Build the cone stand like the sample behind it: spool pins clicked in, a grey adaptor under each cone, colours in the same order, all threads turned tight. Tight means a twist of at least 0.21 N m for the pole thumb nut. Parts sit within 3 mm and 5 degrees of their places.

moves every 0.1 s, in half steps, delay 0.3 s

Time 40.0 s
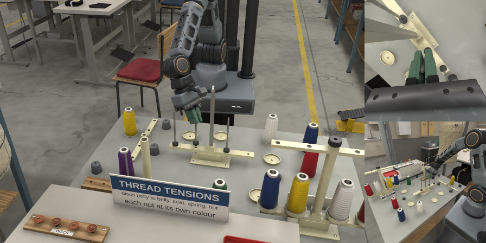C531 R513655502533589469432500427005e521561582

R500522500
R500524500
hold
hold
R501506498
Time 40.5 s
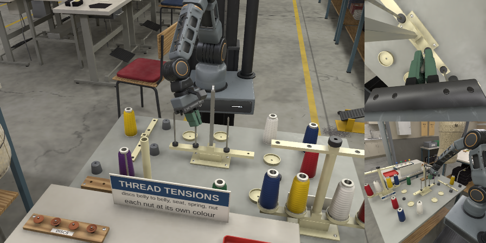C531 R513657502533589469432500427005e520561580

R501500498
R501494498
R500490500
hold
hold
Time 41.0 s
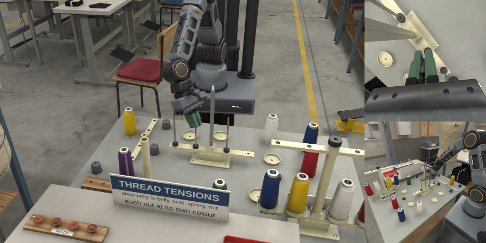C531 R513658502533589469432500427005e520561580

hold
R500502500
R500506500498500499513
hold
R499500502500500500500
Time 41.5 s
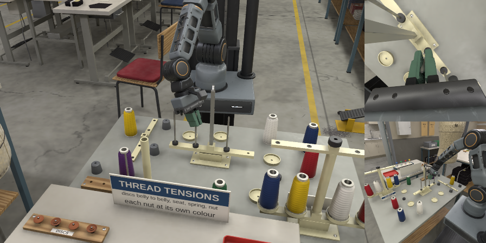C531 R513657502533589469432500427005e520561581

hold
R500500500
hold
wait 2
R494486506
R489468512
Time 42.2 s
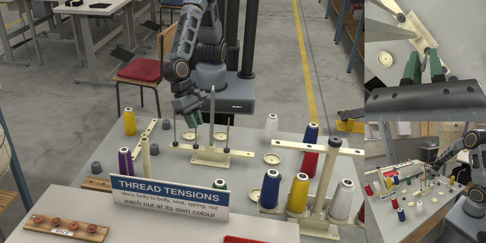C531 R513658502533589469432500427018e520561581

R483450518
R478442515500500500508
R466438503500506500500
R455440486500514500500
R434452458500526500500
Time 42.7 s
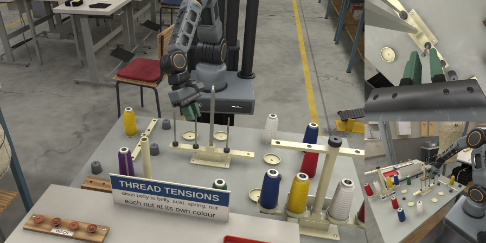C531 R510650505533589469432500427018e521559585

R413468434500534500500
R401482420500540500500
R398492416500542500500
R399500415500544500500
R400506413500544500500
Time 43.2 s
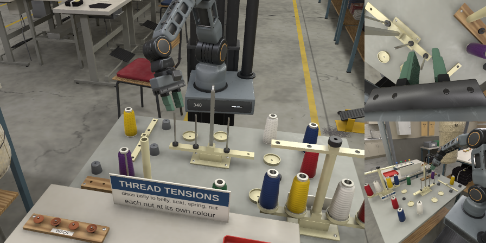C531 R493637495526589463418500443026e518560585

R406514410499544502500
R415524410499544502500
R434538423497536501500
R454548439497526501500
R475546463499516502500
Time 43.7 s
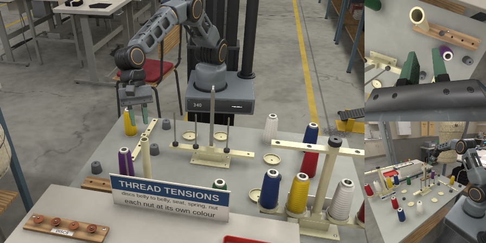C531 R465639470508589456401501483026e503578563

R491536483
R499520495
hold
hold
hold
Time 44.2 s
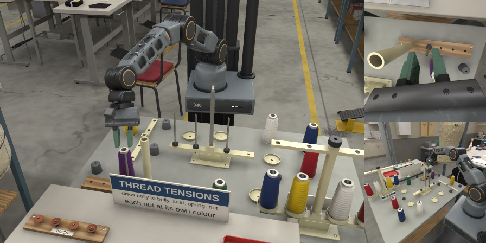C531 R458649461502589455400500496026e499590556

R502510501
R502524501
R502542501
R500556500
R500560500
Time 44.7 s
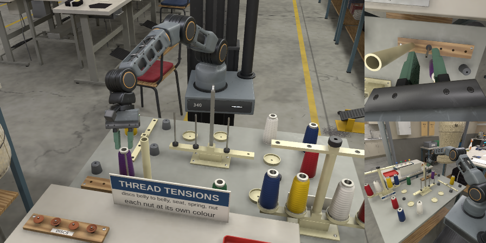C531 R458652461502589455400500496026e499590556

R500554500
R500540500
R500524500
R500512500
R500504500
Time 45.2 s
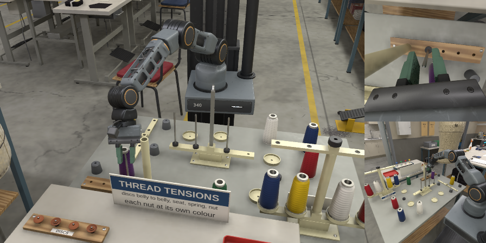C531 R458665461502589455400500496026e498594553

hold
R500498500500500500474
hold
hold
R500500500
hold
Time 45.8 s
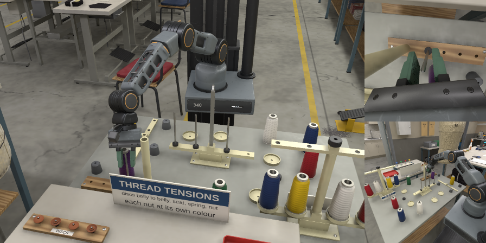C531 R458667461502589455400500496026e498595553

hold
hold
hold
R500484500
R502464501
R509446508500492500500
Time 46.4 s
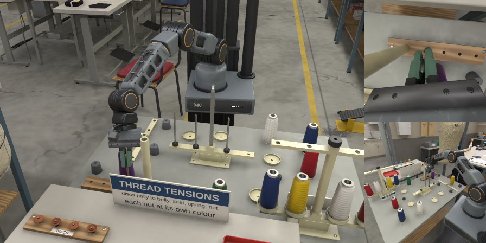C531 R458667461502589455400500496005e498595553

R522440517500478500500
R550444533500454500500
R582454547502430501500
R607464550503410499500
R621472546503402499500
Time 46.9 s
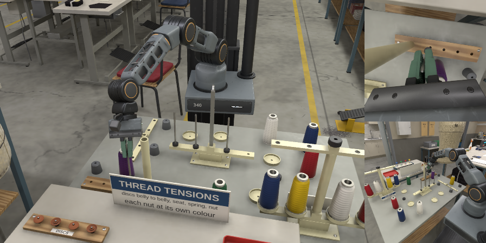C531 R462655464507589455401500485005e500586558

R629480537501402498500
R633482530501404498500
R633486525499406497500
R632490523499408497500
R631492524501412498500
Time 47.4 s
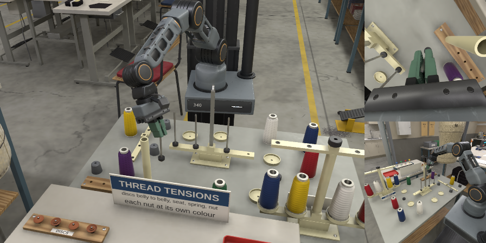C531 R492647475537590475445499417005e509578561

R631494524501414498500
R627496529501416498500
R625500532501418498500
R619504538503422499500
R611510540502428501500
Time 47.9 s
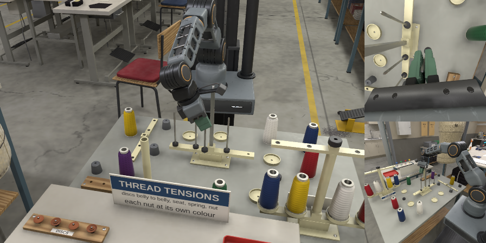C531 R527644482544589510523499403005e523578557

R589524535500442500500
R565534528500458500500
R535536515500476500500
R515532506
R502518501
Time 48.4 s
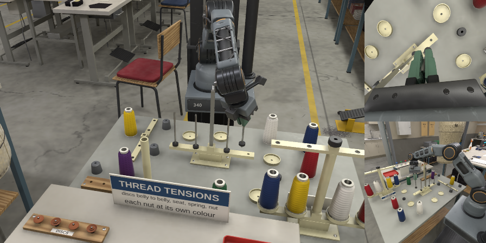C531 R555648492529589535577500436005e537579555

R500506500
hold
hold
R498504499
R500508500
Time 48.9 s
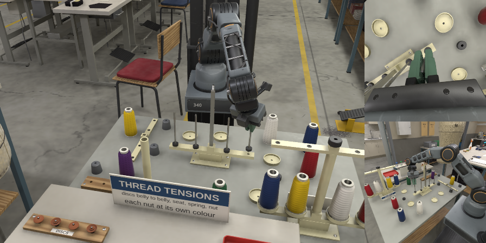C531 R558653493526589537581500442005e538580554

R500510500
R500512500
R500514500
R500514500
R500516500
R500518500
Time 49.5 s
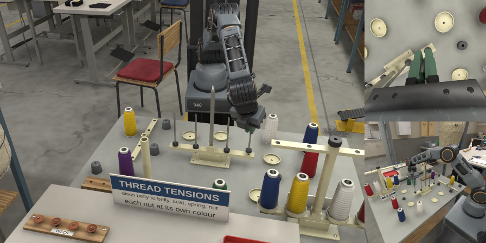C531 R558656493527589537581500442005e538581553

R500520500500500500500
R502522501
hold
R500514500
R500506500
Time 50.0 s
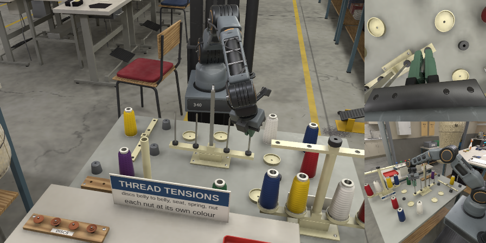C531 R558658493527589537581500442005e538582553

R500496500
R502490501
R502484501
hold
hold
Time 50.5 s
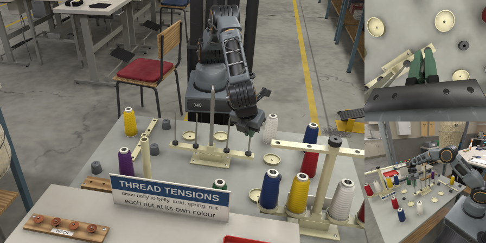C531 R558658493526589537581500442005e538581553

hold
R500502500
R500506500500498500513
R500508500
hold
hold
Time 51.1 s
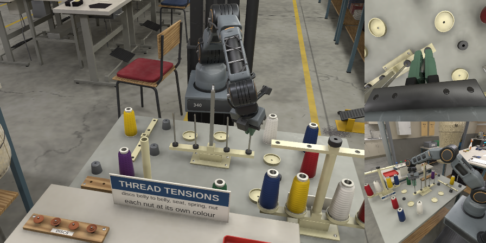C531 R558657493526589536581500442005e538581553

hold
hold
hold
hold
R494484494
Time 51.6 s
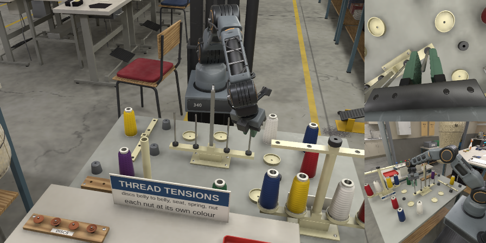C531 R558658493526589537582500442018e538581553

R489468487
R485452482
R486444480500500500540
R497438489500498500540
R514442503500494500540
R543460525500484500540
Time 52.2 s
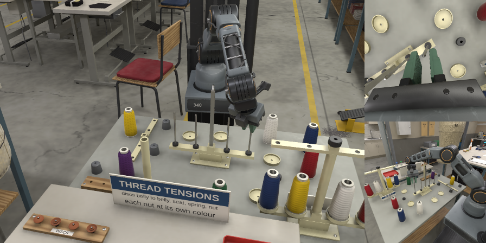C531 R556648489526589536582500442018e537581553

R566484542500476500540
R576520548501470498539
R576552548504466498500
R566584538511462497500
R552602525519462495500
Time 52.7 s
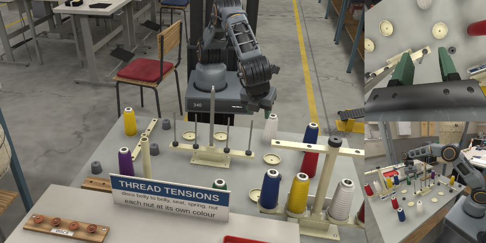C531 R568642497520589540590500456055e543577558

R533614510526460494500
R520616502531460495500
R511606497530468496500
R503590495524478498500
R501566498514486499500
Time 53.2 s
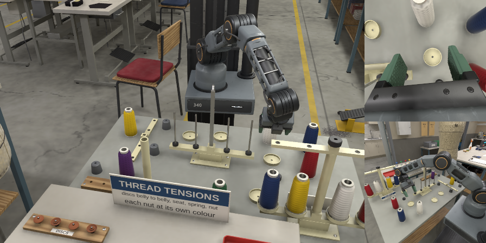C531 R580669503505579561600500492076e554596546

R500540500
R500518500502498501500
R498506499500500500500
hold
hold
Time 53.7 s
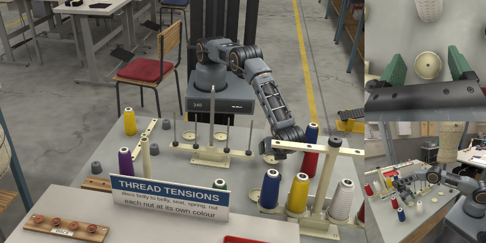C531 R581684502497571571600500504076e557614540

R498512499
R499524497
R500526500
R500522500
R500514500
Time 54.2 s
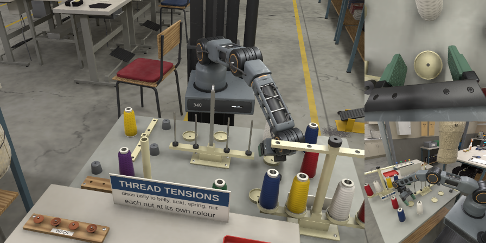C531 R580687502498571571600500503076e557616540

hold
hold
R500498500500500500480
R500500500
hold
hold
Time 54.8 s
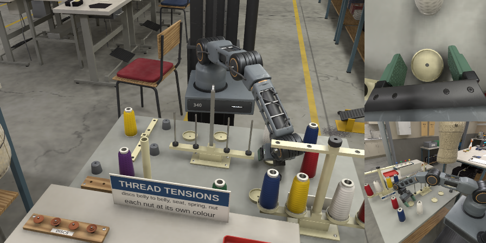C531 R581690502498571570600500503076e557618540

hold
hold
hold
R500500500500500500496
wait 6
R500484500
R499462502498498499500
R495434504489490499500
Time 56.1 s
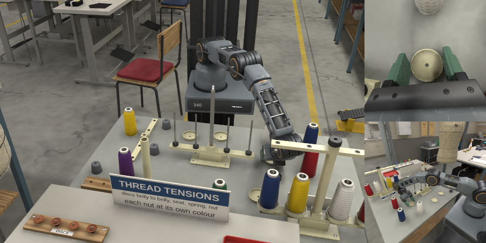C531 R581690502498571570600500503059e557619540

R491412508478480499500
R483394513470464497500
R476388514467446493500
R467386506477428492500
R458386497490416497500
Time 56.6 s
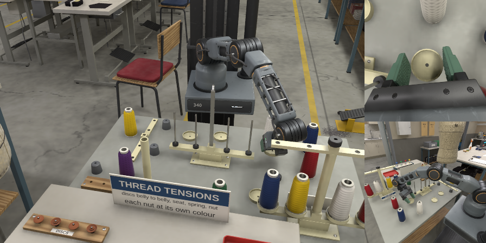C531 R579674503492578561599499514059e557596547

R448390482503410506500
R439400470513412514500
R437422462517422523500
R440448459515434527500
R454480464511452525500
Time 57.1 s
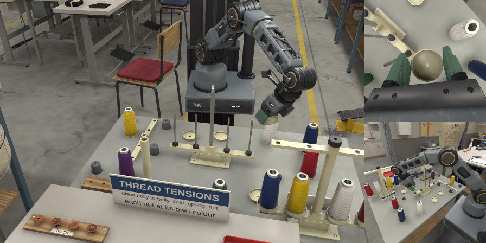C531 R570647503464586536571500570059e556579559

R465508473507468520500
R481526485503482511500
R494528494
R498518499
R498506499500500500500
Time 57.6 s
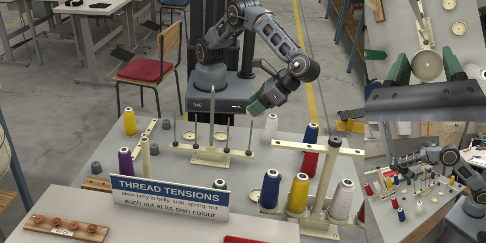C531 R556637493432572517524500597059e556579560

hold
R500500500
R500502500
R500506500
R502512501
R502518501
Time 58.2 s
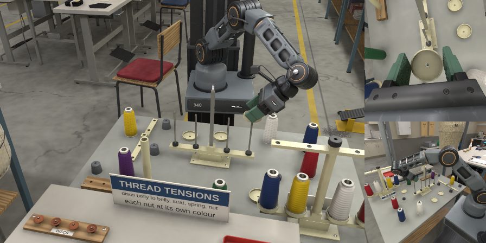C531 R555640493432571516522500597059e556579559

R500526500
R497540501
R497554501
R497566501
R497578501
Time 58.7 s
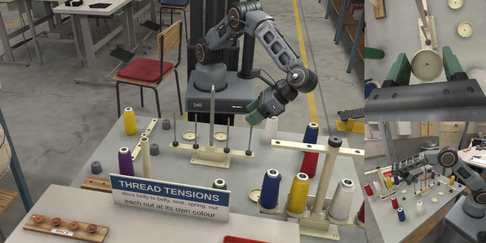C531 R555645493432571516522500597059e557581558

R500582500
R500578500
R500566500
R500550500
R500532500
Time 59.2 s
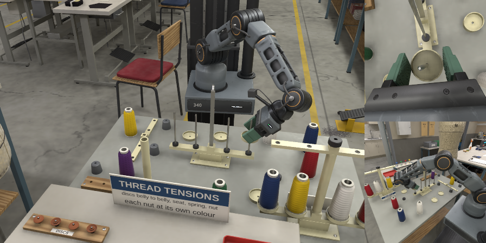C531 R555665493432571516523500597059e559589553

R500518500500500500510
R500508500500500500505
hold
hold
hold
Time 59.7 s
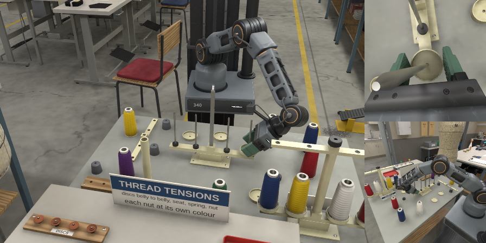C531 R555675493432571516523500597059e560593550

hold
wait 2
R513486498
R526472494
R536456489500498500500
R540448482500494500512
